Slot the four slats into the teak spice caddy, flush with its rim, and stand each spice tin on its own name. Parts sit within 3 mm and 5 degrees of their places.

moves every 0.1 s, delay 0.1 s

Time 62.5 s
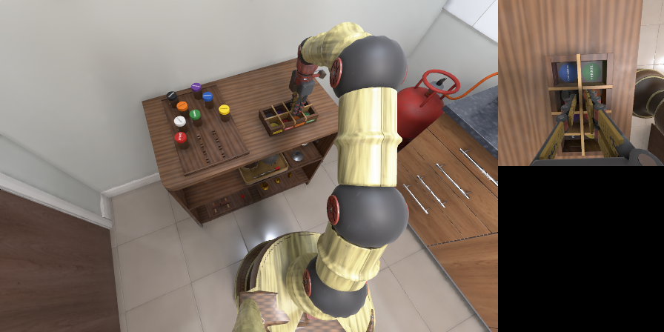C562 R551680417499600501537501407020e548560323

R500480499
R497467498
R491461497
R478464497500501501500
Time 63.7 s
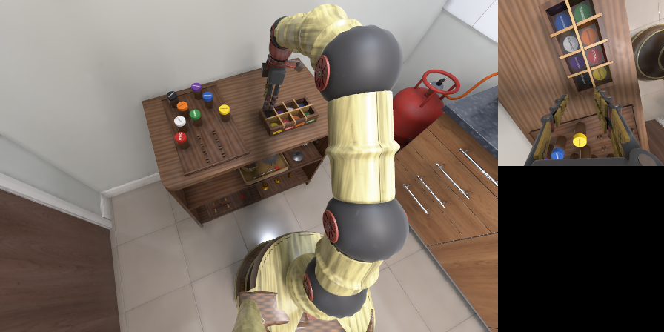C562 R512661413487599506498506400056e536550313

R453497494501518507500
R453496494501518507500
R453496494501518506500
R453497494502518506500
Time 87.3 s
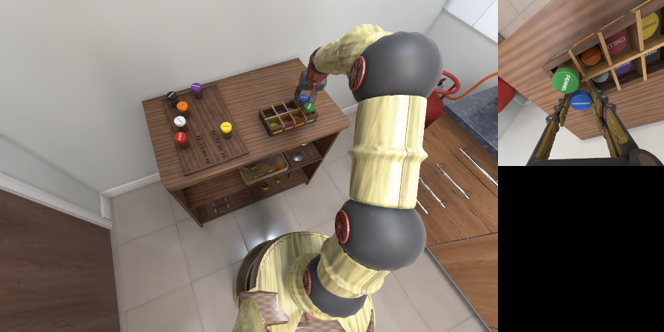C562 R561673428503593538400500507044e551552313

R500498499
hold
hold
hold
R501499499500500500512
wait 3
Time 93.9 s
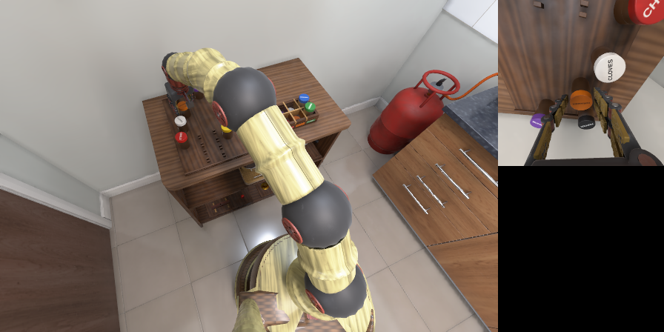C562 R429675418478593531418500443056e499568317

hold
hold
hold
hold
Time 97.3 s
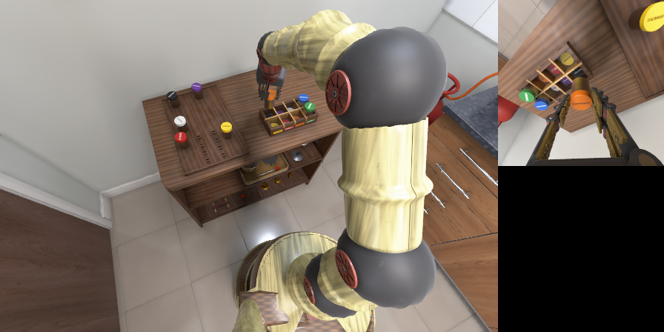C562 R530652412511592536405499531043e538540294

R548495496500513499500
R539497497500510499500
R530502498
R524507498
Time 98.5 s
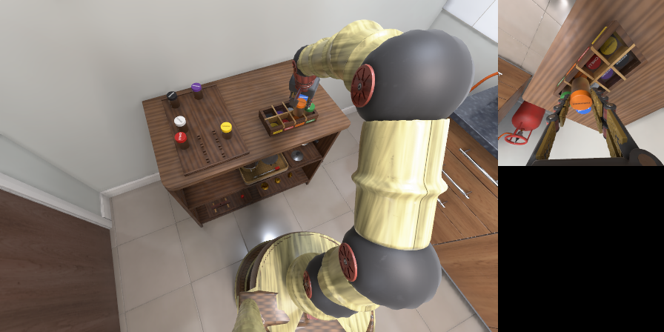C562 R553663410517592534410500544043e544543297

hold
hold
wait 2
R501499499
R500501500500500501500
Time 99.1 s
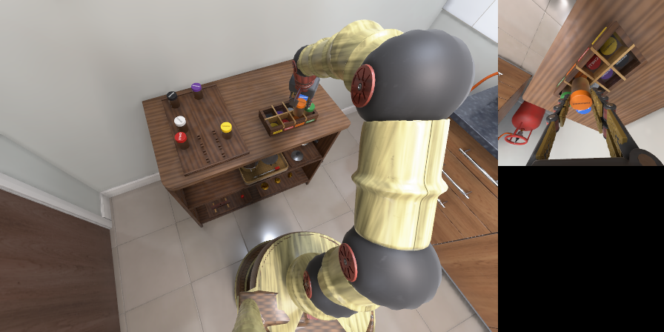C562 R553663410517592534410500544043e544543297

R500503500
R500504500
R501504499
R501503499
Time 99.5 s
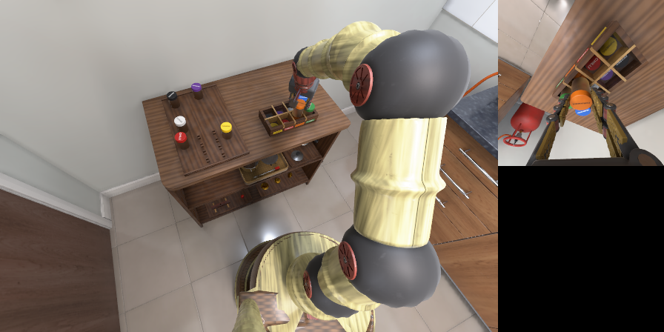C562 R553665411516593534410499544043e545544298

R501503499
R501504499
R501504499
R501504498
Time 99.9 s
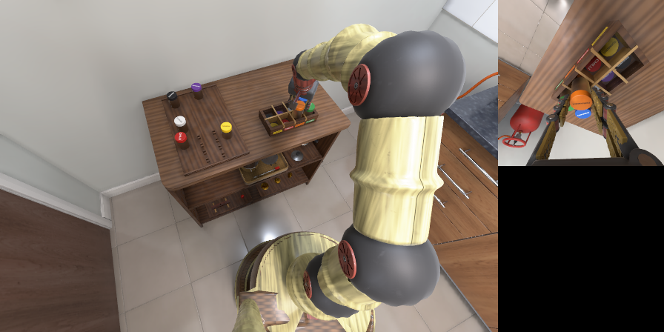C562 R553667411516593534410499544043e544544299

R501503498
R501503499
R500503499
R500504499
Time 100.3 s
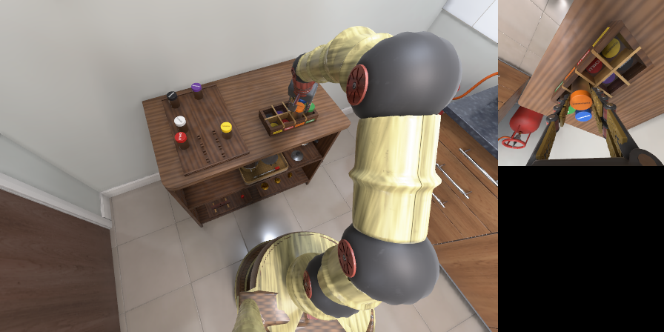C562 R553669410516593534410499544043e544545300

R501504499
R501503499
R501503499
R501503499
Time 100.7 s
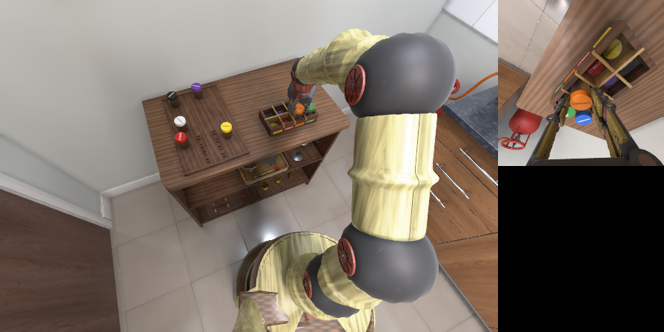C562 R553671410516593534410499544043e544546301

R501503499
R501503499
R500502499
hold
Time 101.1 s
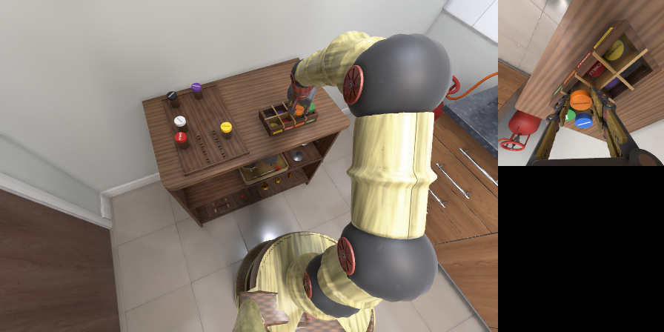C562 R553673410516593534410499544043e544547302

R501500499
hold
hold
R501498499
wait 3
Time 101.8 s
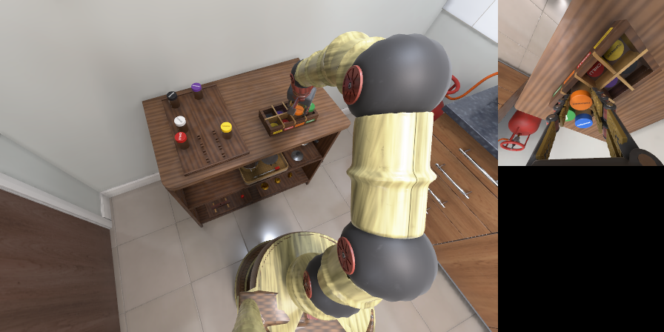C562 R553673410516593534410499544043e544547302

R501499499500500500512
hold
hold
hold
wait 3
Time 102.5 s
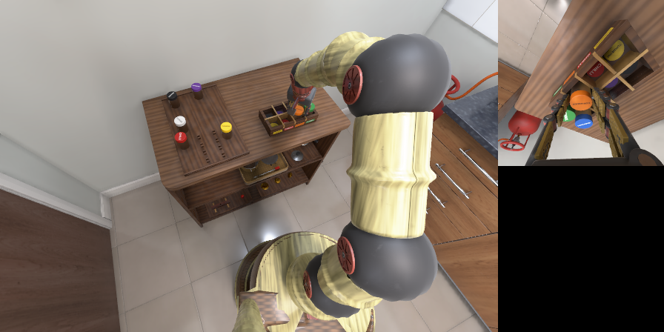C562 R553673410516593534410499544056e544547302

hold
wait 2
R500489499
R500478499
R496464499
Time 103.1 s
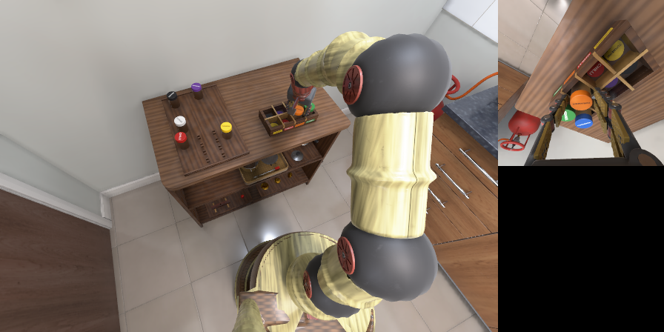C562 R553671410516593534410499544056e544545300

R490459498
R476466497500498500500
R462478495500496500500
R451491494499491500500
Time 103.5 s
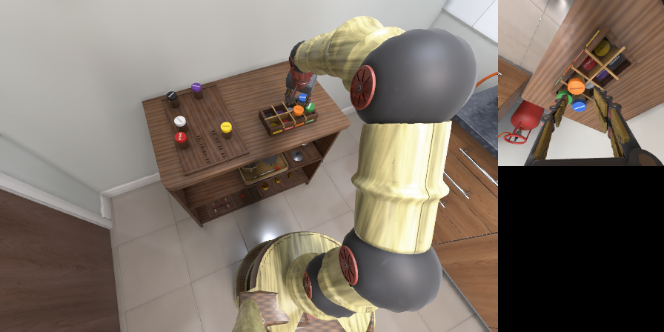C562 R543656410515592535409499542056e541541294

R446497494499486500500
R445500493500483500500
R444500493500482501500
R444500493500482501500
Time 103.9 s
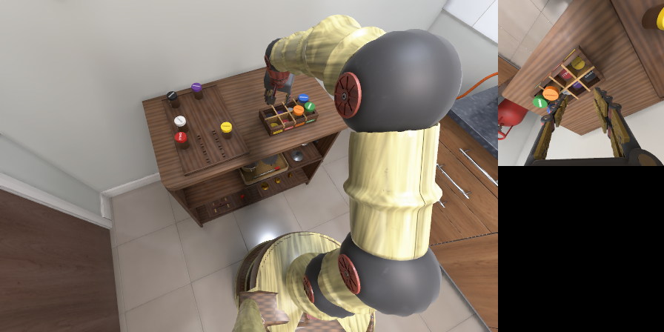C562 R523656407509593537403500524056e536540292

R444500493500483501500
R444500493500483501500
R444500493500482501500
R444500493500482501500
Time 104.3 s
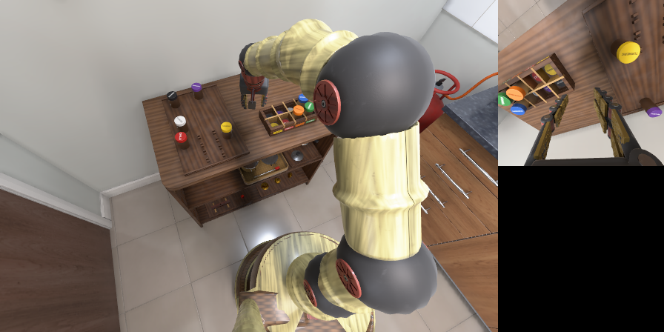C562 R496657405499593537400501496056e529541293

R444500493500483501500
R444500493500483501500
R444500493499482501500
R444500493500482501500
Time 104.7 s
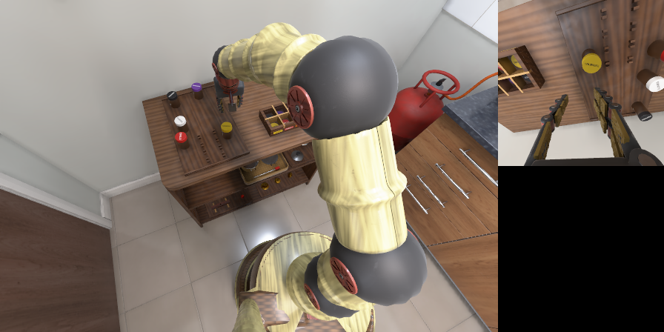C562 R473658402490593535404501472056e522543295

R444500493500482501500
R444500493500482501500
R444499493500483501500
R448500493500485501500
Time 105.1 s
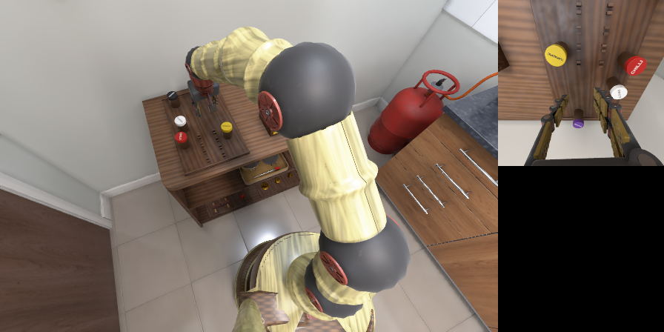C562 R449658400482593531414501449056e513547298

R452500494500487501500
R460504495500492501500
R468508496
R479512497500499502500
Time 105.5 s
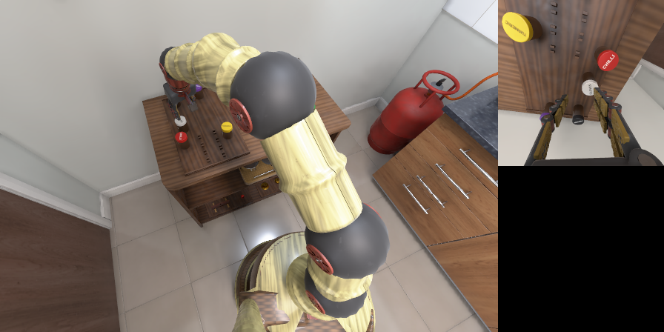C562 R433660398479593529421501439056e505552301

R489513498
R496509498
hold
hold
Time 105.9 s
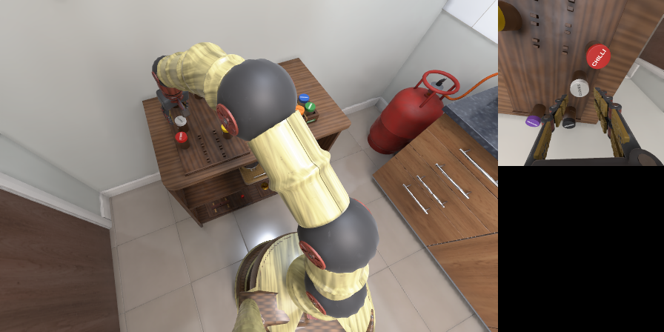C562 R428665397477593529421500438056e503555302

hold
hold
hold
hold
R503505500501500500500
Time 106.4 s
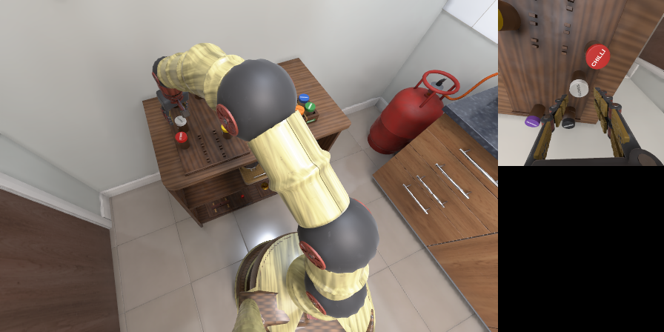C562 R428665397477593529421499438056e503555302

R504512501501500499500
R504516500
R502515500
R502513499
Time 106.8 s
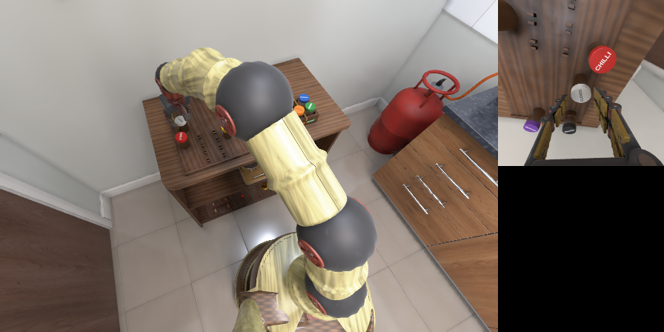C562 R429672398478593529421501438056e502557304

R501510499
R501504499
hold
hold
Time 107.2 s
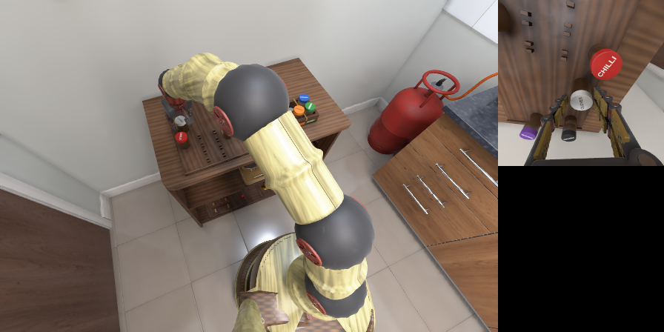C562 R429675398478593529421501438056e501558305

hold
R501498499500500500481
hold
hold
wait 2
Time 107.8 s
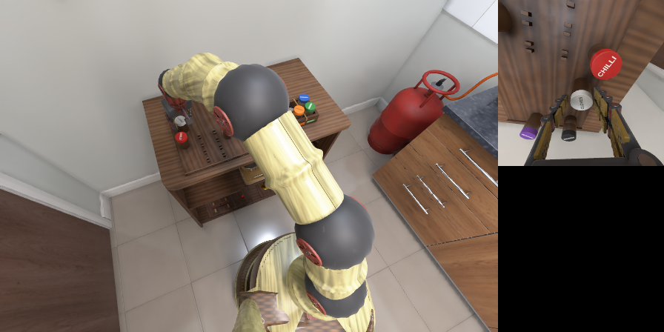C562 R429675398478593529421501438050e501558305

hold
hold
hold
hold
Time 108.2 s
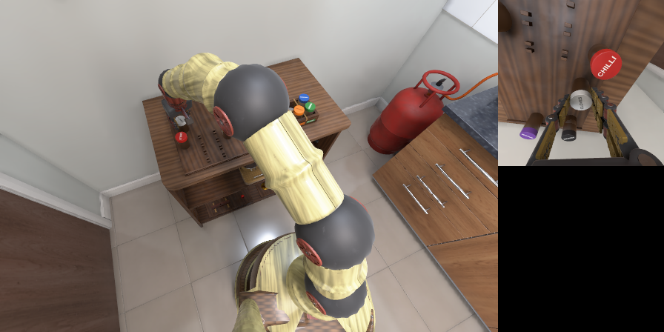C562 R429675398478593529421501438044e501558305

R501498499500500501492
hold
hold
hold
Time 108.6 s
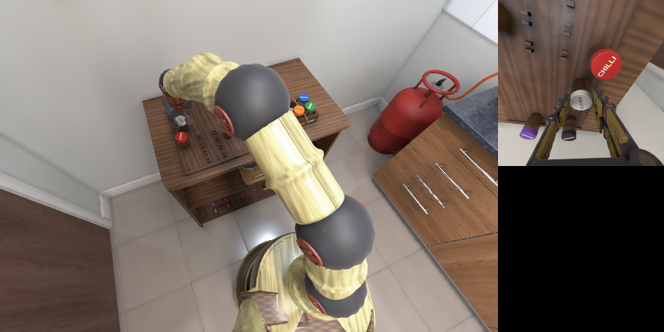C562 R429674398477593529421500438044e502558305

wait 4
R501488499
R502477499
R509465501
R519462503500501500500
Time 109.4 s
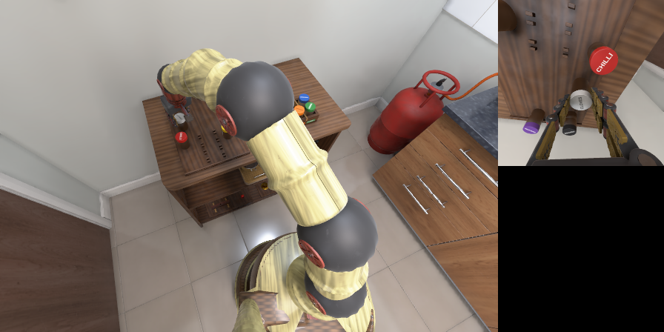C562 R432665398477593529421500438044e504555303

R532469507500504500500
R544482508500507499500
R551491510500511499500
R554492511500514500500
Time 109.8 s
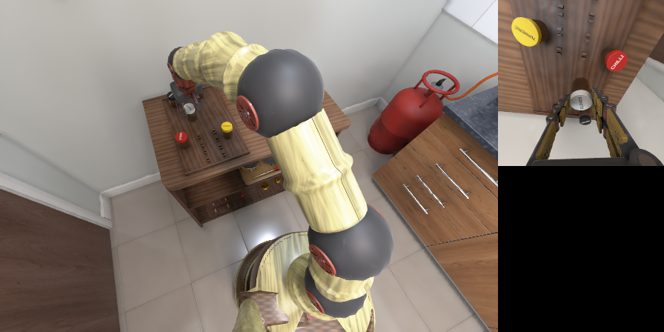C562 R447658402480593531416500446044e513549300

R555493511500516500500
R556494511500516499500
R555494511500517499500
R555494511500517499500
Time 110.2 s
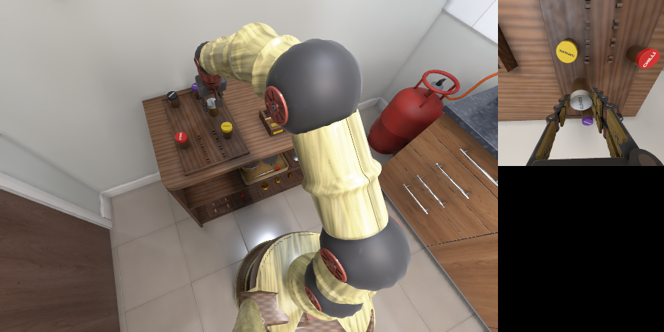C562 R472656407488593535405500470044e521545298

R556494511500516499500
R556494511500516499500
R556494511500517499500
R555495511500517499500
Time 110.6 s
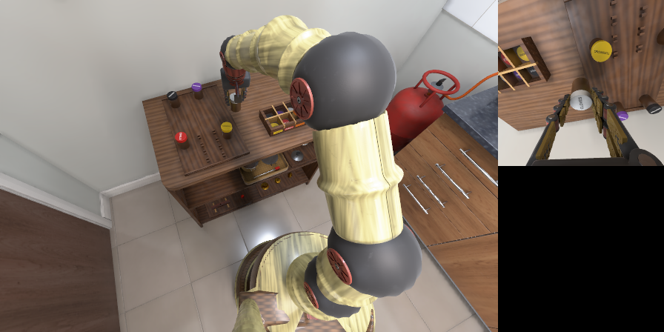C562 R492655411496593536401500490044e528543297

R555494511500516499500
R556494511500516499500
R556493511501517499500
R556493511501517500500
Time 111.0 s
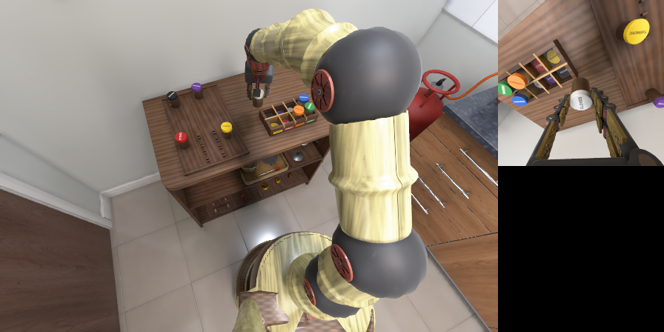C562 R518653416506593536401500516044e534543298

R555494511500516500500
R553495511500515499500
R545496509500512499500
R535497507501508499500
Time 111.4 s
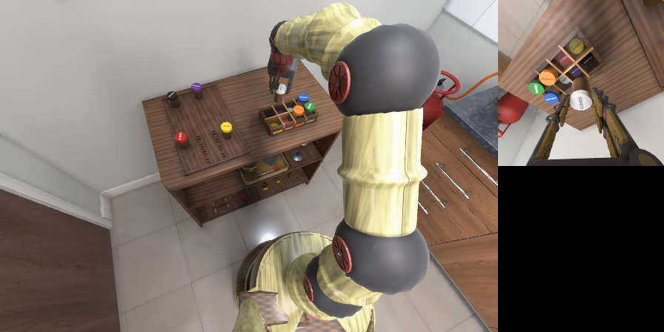C562 R536652420512593534406500533044e539544301

R528502505501504499500
R523507504
R518513503500501500500
R513517502
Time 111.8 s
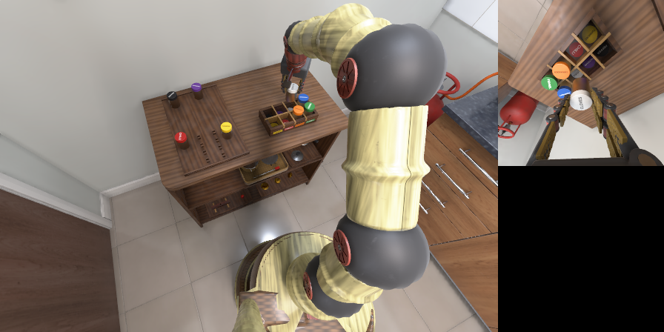C562 R547656423514593534407500537044e542545304

R508518500
R504516499
R502508499
R501502499
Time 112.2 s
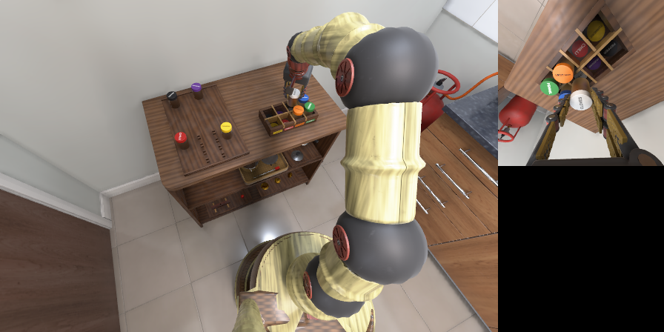C562 R548662423514593534407500538044e543548306

hold
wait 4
R501499498
R501501498499500500500
R501503499
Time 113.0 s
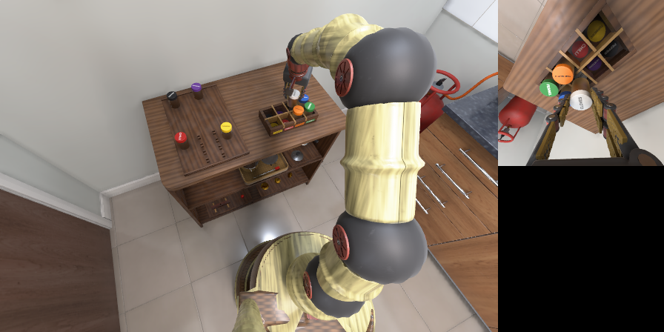C562 R548663423514593534407501537044e543548307

R500504499499500500500
R501504499
R501503499
R501503499
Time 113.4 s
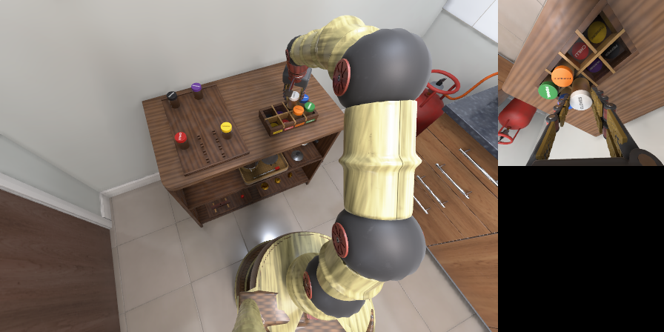C562 R548665423514593533407501538044e543549308

R501504499
R501504499
R501503499
R501503498
